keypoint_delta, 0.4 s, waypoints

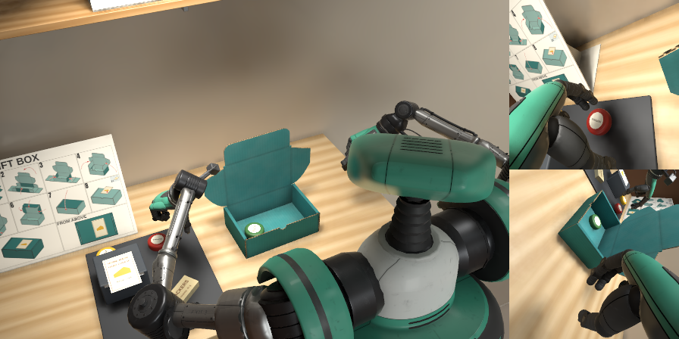R 266 908 1170, -15 94 31, -90 0 -43, 36, tips 15 21 125, 23 72 125, 6 73 125, -10 40 66, -22 39 60. L -257 946 999, -1 100 1, 79 1 -61, 79, tips 15 0 124, 24 -93 125, 6 -94 125, -10 -40 66, -21 -39 60. Base. Camera 1912, -2 61 79, 100 4 0

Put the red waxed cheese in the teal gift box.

R500500500504500502496500498t500500500i500500500m500500500r500500500l500500500 L440505507521500534477499466t500500500i500500500m500500500r500500500l500500500 B500500500
